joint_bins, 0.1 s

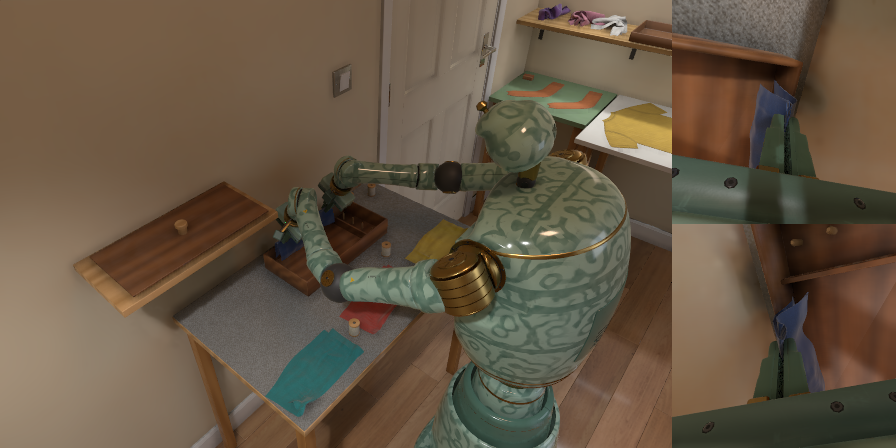R joints 75 -1 -57 49 56 -88 -21, 707 -39 118, 49 -1 -87, -87 0 -49, 3. L joints 68 12 -46 61 58 -92 -31, 709 149 112, 47 -1 -88, 88 -1 47, 3. Torso joints 276. Base. Camera -202 892 1106, 53 -57 -63, -75 -67 -3

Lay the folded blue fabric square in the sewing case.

127 128 127 127 127 130 127 9 127 128 127 127 127 130 127 8 128 128 128 128
